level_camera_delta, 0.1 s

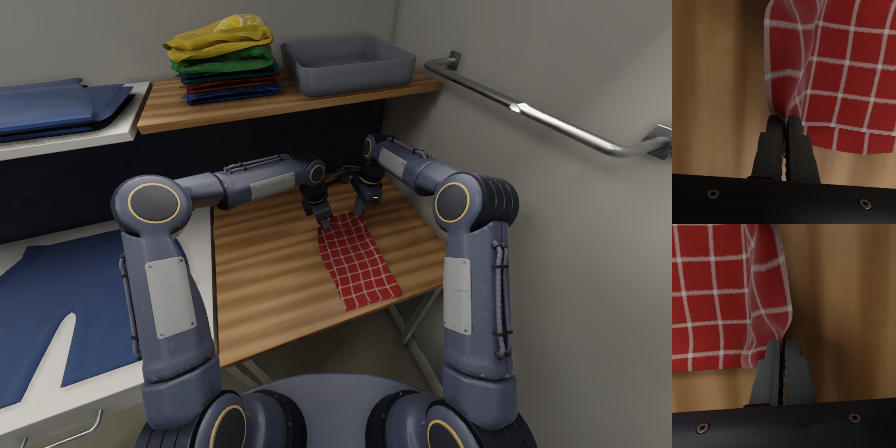R 69 541 557, -20 98 -3, -34 -4 94, 2. L -32 550 512, 17 98 11, 33 5 -94, 3. Base. Head 0 47. Camera 1382, 0 73 68, 100 0 0

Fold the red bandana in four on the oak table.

R510489476503501501499 L504485475502500502497 B500500500
